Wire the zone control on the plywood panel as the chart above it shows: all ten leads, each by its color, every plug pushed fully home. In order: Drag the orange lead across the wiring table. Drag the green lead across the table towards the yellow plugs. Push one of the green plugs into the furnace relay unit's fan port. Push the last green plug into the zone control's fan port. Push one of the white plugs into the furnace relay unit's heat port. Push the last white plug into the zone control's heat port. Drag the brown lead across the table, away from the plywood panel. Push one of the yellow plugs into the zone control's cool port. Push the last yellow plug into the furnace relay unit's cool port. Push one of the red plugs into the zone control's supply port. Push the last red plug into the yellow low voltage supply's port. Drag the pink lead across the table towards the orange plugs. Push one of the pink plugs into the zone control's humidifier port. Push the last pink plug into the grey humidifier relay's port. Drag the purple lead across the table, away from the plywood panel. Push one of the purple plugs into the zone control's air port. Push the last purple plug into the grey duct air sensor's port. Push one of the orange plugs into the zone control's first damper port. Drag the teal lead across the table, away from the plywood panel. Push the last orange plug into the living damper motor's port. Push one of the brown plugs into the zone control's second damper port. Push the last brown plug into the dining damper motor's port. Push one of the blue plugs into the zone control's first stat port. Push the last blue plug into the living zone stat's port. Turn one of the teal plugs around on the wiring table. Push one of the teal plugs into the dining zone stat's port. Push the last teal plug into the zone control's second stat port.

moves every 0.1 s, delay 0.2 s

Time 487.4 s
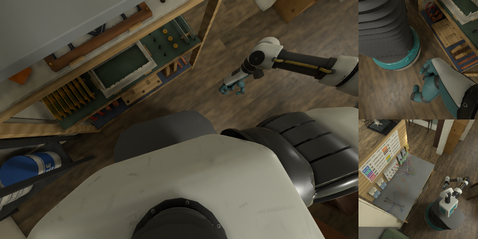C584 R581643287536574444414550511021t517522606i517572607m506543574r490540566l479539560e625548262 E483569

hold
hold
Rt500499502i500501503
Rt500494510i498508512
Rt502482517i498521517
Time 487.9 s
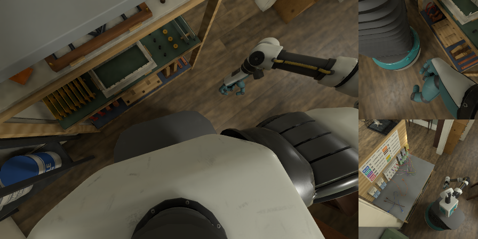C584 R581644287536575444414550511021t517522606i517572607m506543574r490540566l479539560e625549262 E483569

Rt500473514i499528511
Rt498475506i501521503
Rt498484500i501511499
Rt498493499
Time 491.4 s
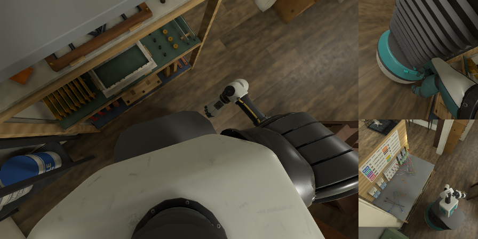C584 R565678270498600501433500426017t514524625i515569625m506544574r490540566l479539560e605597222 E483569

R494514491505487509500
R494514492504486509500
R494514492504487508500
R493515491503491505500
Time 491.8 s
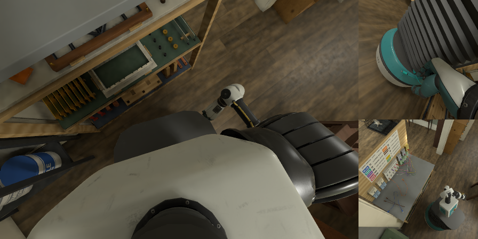C584 R562684267485599506447497415017t514524625i515569625m506544574r490540566l479539560e600602219 E483569

R492516490
R491516489
R491517489
R492517489
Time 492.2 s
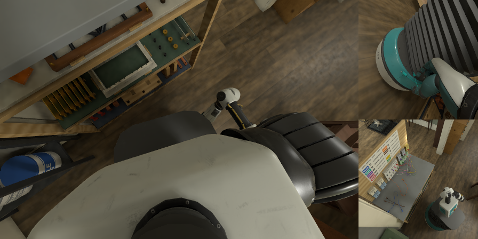C584 R559690264477597508458497409017t514524625i515569625m506544574r490540566l479539560e593606216 E483569

R492517490
R492516490
R492517489
R491517489
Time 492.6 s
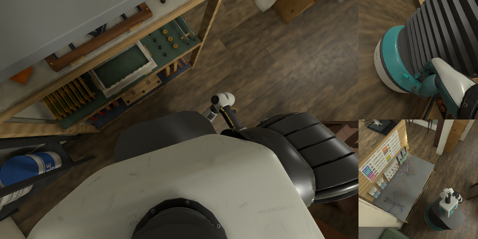C584 R556697260477597508458497409017t514524625i515569625m506544574r490540566l479539560e585610213 E483569

R492516490
R494509493
hold
R500499499
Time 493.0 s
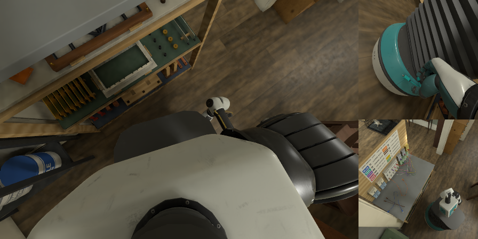C584 R553704256477597508458497409017t514524625i515569625m506544574r490540566l479539560e578613212 E483569

hold
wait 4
R501499500
hold
hold
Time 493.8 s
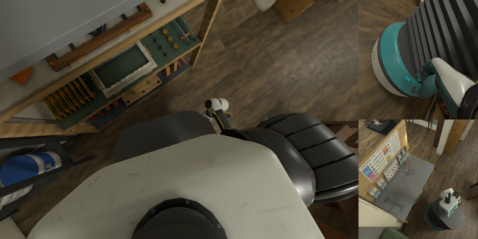C584 R553705255477597508458497409017t514524625i515569625m506544574r490540566l479539560e577613211 E483569

hold
R498504497501499500500
R496510495502499501500
R494514494
R494514495502499501500
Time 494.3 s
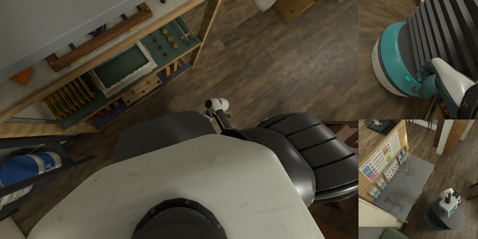C584 R553705255477597508458498409017t514524625i515569625m506544574r490540566l479539560e577613211 E483569

R494514494502499501500
R495514494502499501500
R496514495
R496515497
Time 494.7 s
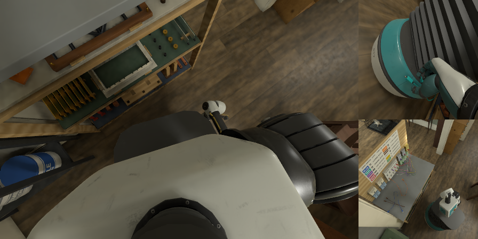C584 R551711253475596510460499409017t514524625i515569625m506544574r490540566l479539560e573615211 E483569

R498512497
R499509499
R500504499
hold
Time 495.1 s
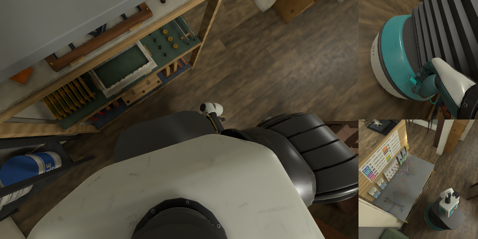C584 R549717252475596511460500408017t514524625i515569625m506544574r490540566l479539560e570617213 E483569

R500499499
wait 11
Rt501507500i500495500
hold
Rt500507500i500495500
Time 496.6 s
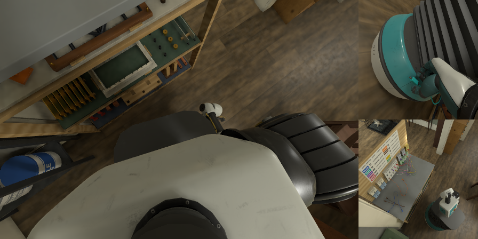C584 R550719252475596511460500408017t514524625i515569625m506544574r490540566l479539560e569617214 E483569

Rt500506500i500495500
Rt500505500i500495500
Rt500505500i500495500
Rt500506500i501495500
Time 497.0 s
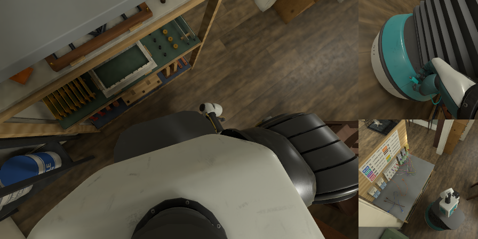C584 R550719252475596511460500408006t515532625i516563626m506544574r490540566l479539560e569617214 E483569

Rt500504499i501497499
Rt500508497i501493497m500500497r500500498l500500498
Ri501492497r500500497l501500497
Rt501509497i501491497m500500497r500500497
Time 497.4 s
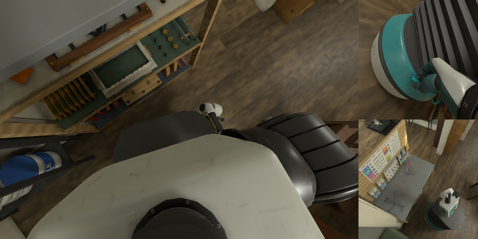C584 R550719252475596511460500408001t515535625i516560626m506544574r490540566l479539560e569617214 E483569

Ri501491498m500500497r500500497l501501497
Rm500500497r500500497
hold
Rm500500497r500500497l500500498
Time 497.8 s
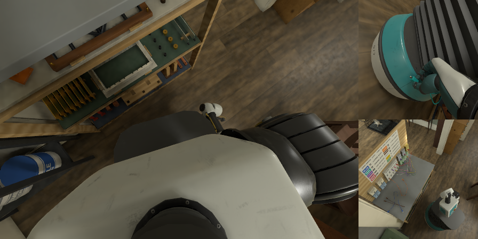C584 R550719252475596511460500408001t515536625i516559625m506544571r490540562l479539556e569617214 E483569

hold
hold
Rm500500497r500501499l500501499
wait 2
Rt502512496i502488496r499501499l500501499
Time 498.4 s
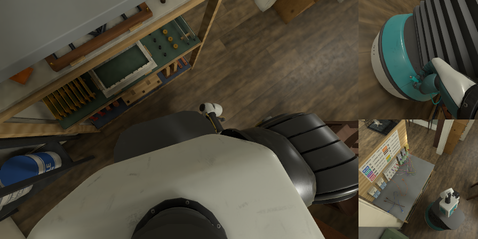C584 R550719252475596511460500408001t515536625i516559626m506544566r490540559l479540553e569617214 E483569

Rt502513496m500501499
R500497500i502487496r500501499
R500496500m500501499r500501499l500500499
R500494500m500500499
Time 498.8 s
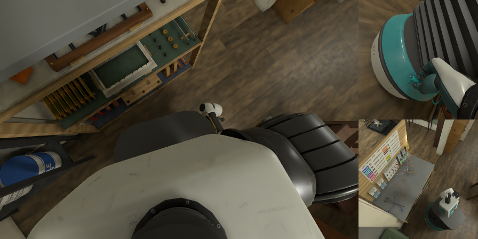C584 R550719252475596511460500408001t515536625i516559626m506545564r490541557l478542552e569617214 E483569

R500493499r500501499
R500491499
R500491500
R500491500
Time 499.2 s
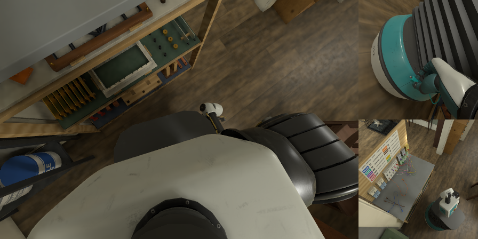C584 R550717252475596511460500408001t515536625i516559626m507545563r490542556l478542551e570617213 E483569

R500492500
R500494499
hold
hold
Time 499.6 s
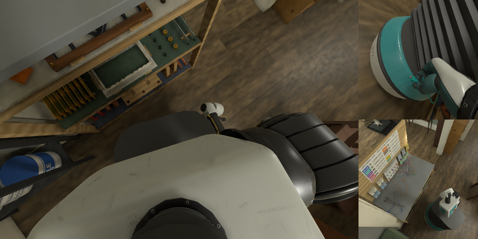C584 R550714252475596511460500408001t515536625i516559626m507545563r490543556l478542551e571616211 E483569

hold
hold
hold
hold
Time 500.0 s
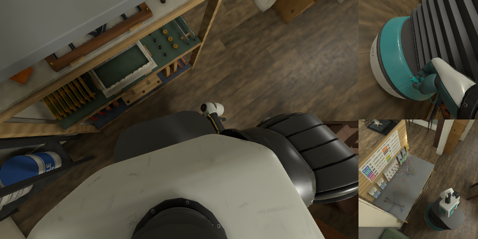C584 R550714252475596511460500408001t515536625i516559626m507545563r490543556l478542551e571616211 E483569

hold
R500493501
R501488502
R502485502
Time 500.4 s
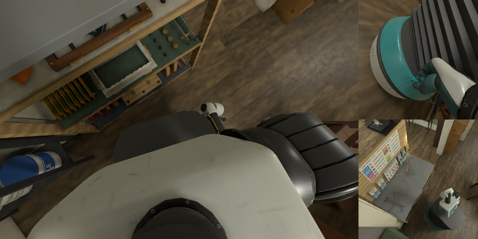C584 R550714252475596511460500408001t515536625i516559626m507545563r490543556l478542551e571616211 E483569

R502486502
R502486502
R502485502
R503480503
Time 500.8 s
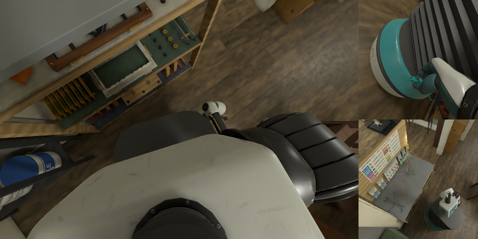C584 R550709253475596511460500408001t515536625i516559626m507545563r490543556l478542551e574614210 E483569

R504474505
R505470507
R505470506
R505470506
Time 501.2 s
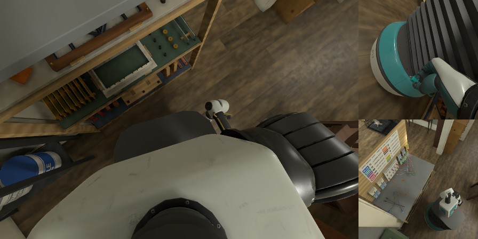C584 R552701255475596511460500408001t515536625i516559626m507545563r490543556l478542551e578612208 E483569

R505471506
R505470506
R505470506
R505470506
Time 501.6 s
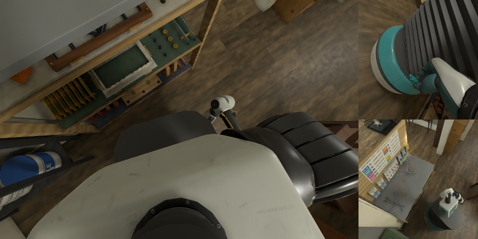C584 R554690257475596511460500408001t515536625i516559626m507545563r490543556l478542551e587607208 E483569

R504472506
R502481503
hold
hold
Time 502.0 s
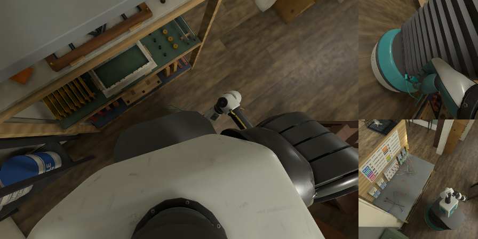C584 R556680259475596511460500408001t515536625i516559626m507545563r490543556l478542551e598600211 E483569

R500499500
hold
hold
hold
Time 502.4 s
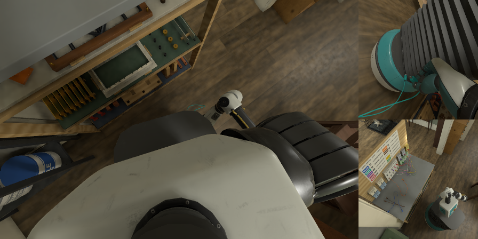C584 R556679260475596511460500408001t515536625i516559626m507545563r490543556l478542551e600599212 E483569

hold
hold
hold
hold
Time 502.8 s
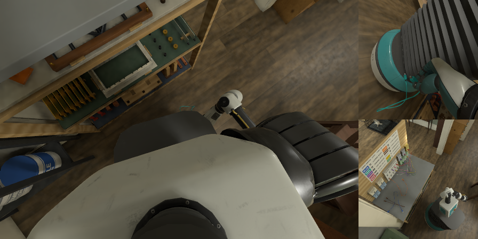C584 R556679260475596511460500408001t515536625i516559626m507545563r490543556l478542551e600599212 E483569

hold
hold
hold
hold
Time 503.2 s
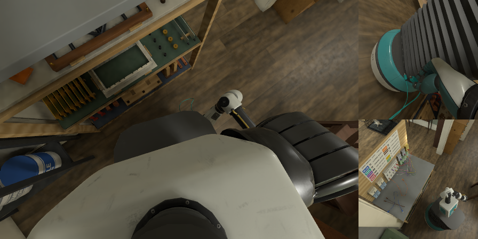C584 R556679260475596511460500408001t515536625i516559626m507545563r490543556l478542551e600599212 E483569

hold
hold
hold
hold
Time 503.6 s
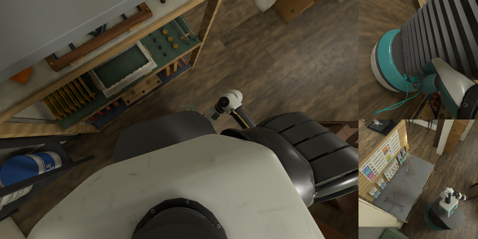C584 R556679260475596511460500408001t515536625i516559626m507545563r490543556l478542551e600599212 E483569

hold
hold
R500497499
R500495500501500500500e502496500
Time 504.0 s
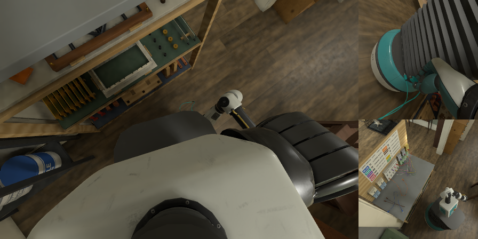C584 R556679260475596511460500408001t515536625i516559626m507545563r490543556l478542551e600599212 E483569

R499491500e500493499
R499486501e497490498
R499482500e496487497
R500478501e496483497
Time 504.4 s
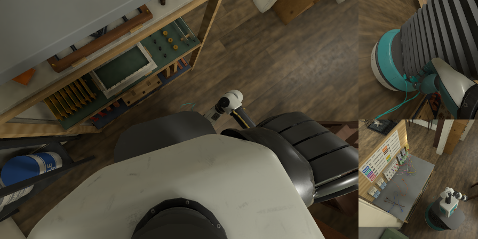C584 R555679261475596511460500408001t515536625i516559626m507545563r490543556l478542551e600599213 E483569

R499475500e497481497
R499471500501500500500e500478498
R499474499e499479497
R500476500e497480498
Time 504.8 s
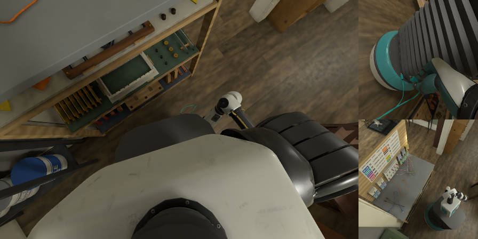C582 R554680267475596512460501408001t515536625i516559626m507545563r490543556l478542551e598604217 E483569

R500478500e494483498
R500475500e496481498
R499474500e497480498
R499476499e496480498
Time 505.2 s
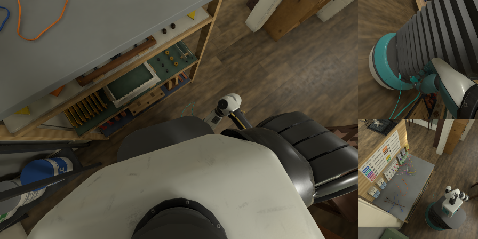C580 R552682272475596512461501408001t515536625i516559626m507545563r490543556l478542551e595607221 E483569

R499478499e495482498
R499478500e495481498
R500476500e497480499
R500477499e497480499
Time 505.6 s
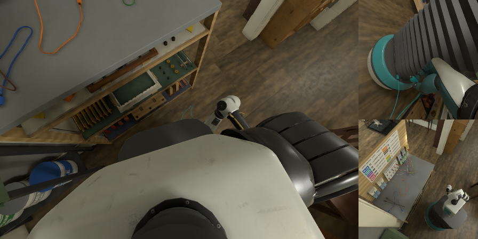C578 R550684277474596512461501408001t515536625i516559626m507545563r490543556l478542551e592611225 E483569

R500477499e498480499
R499477499e497480499
R499477500e497480500
R499477500e497480500
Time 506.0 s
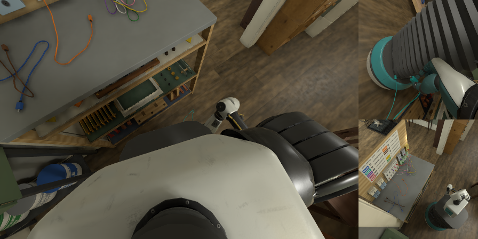C576 R549685281475596512461501408001t515536625i516559626m507545563r490543556l478542551e589613229 E483569

R499477500e498480500
R499476500e499479500
R499477499499500500500e499479500
R500477499e498479500
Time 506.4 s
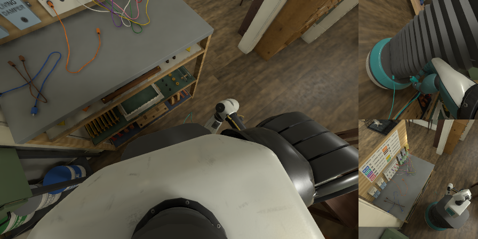C574 R548687285475596512461501408001t515536625i516559626m507545563r490543556l478542551e587615232 E483569

R499476499e498478500
R500475500e499477499
R499476500e499478499
R500476500e500478500
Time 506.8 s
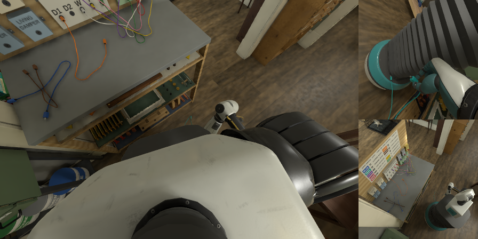C572 R547688288474596511461500408001t515536625i516559626m507545563r490543556l478542551e585617235 E483569

R499476500e499478500
R500476500e499477500
R499476500e499477500
R499477500e499477500
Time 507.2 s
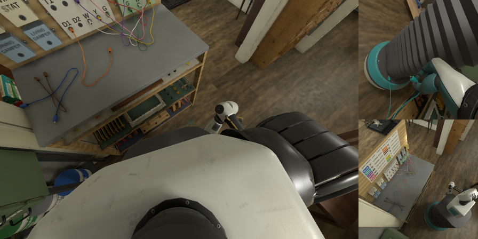C571 R546688290474596511461500408001t515536625i516559626m507545563r490543556l478542551e584618237 E483569

R499476499e499477500
R499476499e499476500
R499475500e500476500
R499477500e499477501
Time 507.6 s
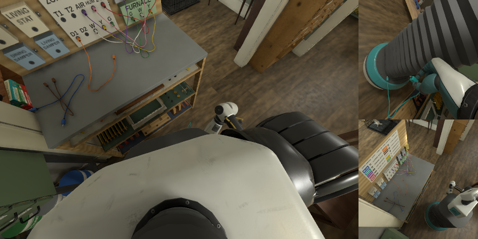C570 R546689292474596511461500408001t515536625i516559626m507545563r490543556l478542551e583619238 E483569

R499479500e498478501
R499482500e495479501
R499486500e497484501
R499491500t502512496i502487495e499490502
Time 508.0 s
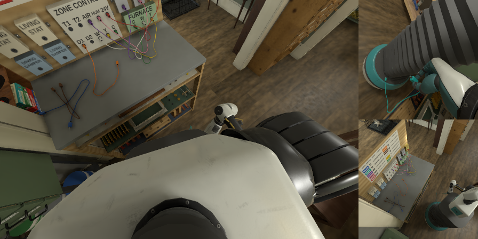C570 R545690293474596511461500408001t515536625i516559626m507545563r490543556l478542551e581620239 E483569

R499496500
hold
hold
hold
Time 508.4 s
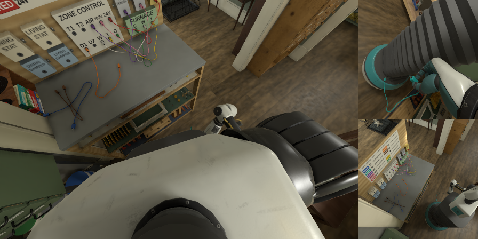C570 R545692293474596511461500408001t516535625i516558625m507545563r490543556l478542551e580620240 E483569

hold
hold
hold
hold
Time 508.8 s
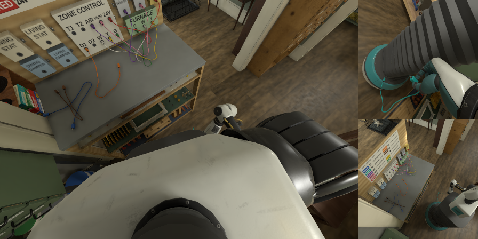C570 R545691293474596511461500408001t516535625i516558625m507545563r490543556l478542551e580619239 E483569

hold
hold
hold
hold
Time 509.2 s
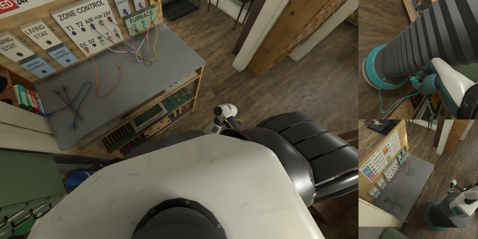C570 R545691293474596511461500408001t516535625i516558625m507545563r490543556l478542551e580619239 E483569

hold
hold
hold
hold
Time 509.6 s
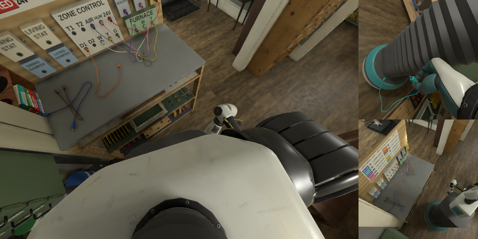C570 R545691293474596511461500408001t516535625i516558625m507545563r490543556l478542551e580619239 E483569

hold
hold
hold
hold
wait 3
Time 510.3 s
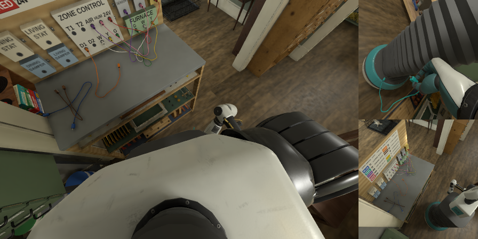C570 R545691293474596511461500408001t516535625i516558625m507545563r490543556l478542551e580619239 E483569

hold
hold
hold
hold
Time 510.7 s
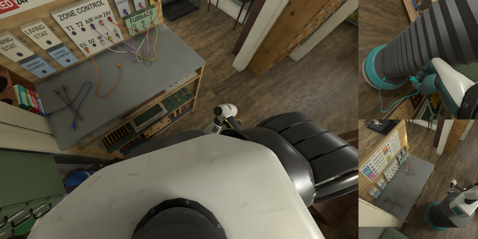C570 R545691293474596511461500408001t516535625i516558625m507545563r490543556l478542551e580619239 E483569

hold
hold
hold
hold
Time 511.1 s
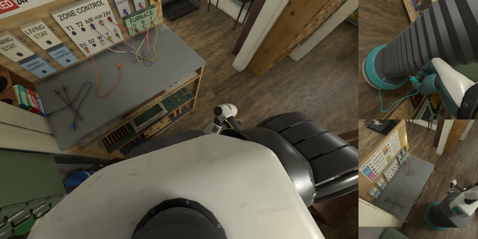C570 R545691293474596511461500408001t516535625i516558625m507545563r490543556l478542551e580619239 E483569

hold
hold
hold
hold
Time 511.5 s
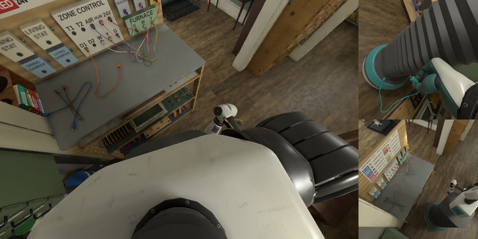C570 R545691293474596511461500408001t516535625i516558625m507545563r490543556l478542551e580619239 E483569

hold
hold
hold
hold
hold
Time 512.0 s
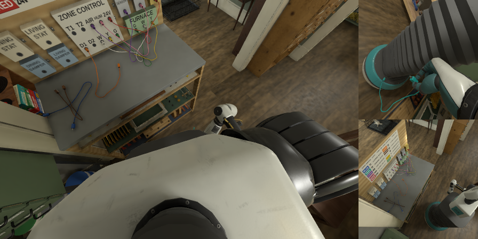C570 R545691293474596511461500408001t516535625i516558625m507545563r490543556l478542551e580619239 E483569

hold
hold
hold
hold
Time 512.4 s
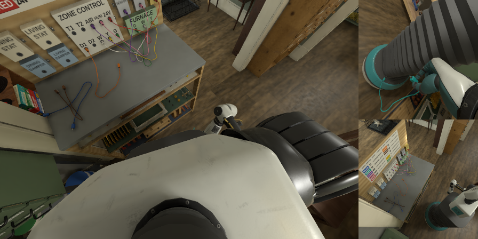C570 R545691293474596511461500408001t516535625i516558625m507545563r490543556l478542551e580619239 E483569

hold
hold
hold
hold
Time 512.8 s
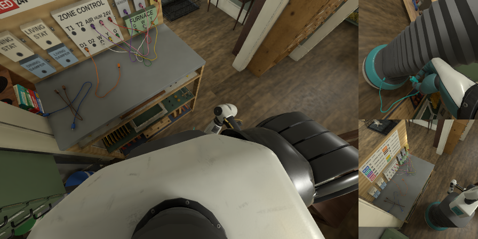C570 R545691293474596511461500408001t516535625i516558625m507545563r490543556l478542551e580619239 E483569

hold
hold
hold
hold
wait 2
